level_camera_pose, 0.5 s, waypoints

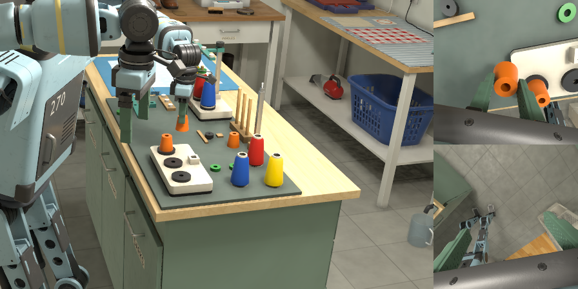R -120 504 1143, 0 100 0, -17 0 -99, 110. L -47 798 1893, 0 100 1, -9 0 -100, 34. Base. Camera 936, 3 42 91, 100 -8 0
R470626536500600500483500401110 L488700723500600501491500400034 B500500500

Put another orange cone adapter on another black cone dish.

L485689686500600500491500400000
